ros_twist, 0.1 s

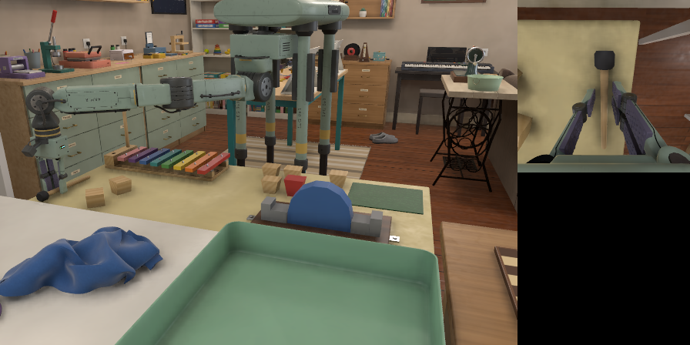R 871 -263 23, 0 0 -100, 21 -98 0, 28. Base. Camera 1542 820 471, -80 -49 -34, -52 86 0

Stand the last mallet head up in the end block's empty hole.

twist: {linear: {x: 0.000, y: 0.000, z: 0.000}, angular: {x: 0.00, y: 0.00, z: 0.00}}
gripper: {position: 0.000}
cmd_vel: {linear: {x: 0.000, y: 0.000}, angular: {z: 0.00}}
